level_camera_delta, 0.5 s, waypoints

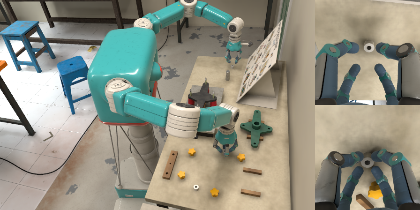R 170 959 764, -1 100 0, 100 1 -4, 22, tips 0 -17 123, 17 0 124, 0 18 123, -19 0 123. L 328 927 1396, -1 100 0, 47 1 -88, 39, tips 0 26 123, 26 0 123, 0 -26 123, -26 0 123. Base. Camera 983, -8 66 75, 99 13 0

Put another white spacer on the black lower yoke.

R500509500500500500479t500506498i489500497m500491498r509500498 L500500500500500500501t500500500i500500500m500500500r500500500
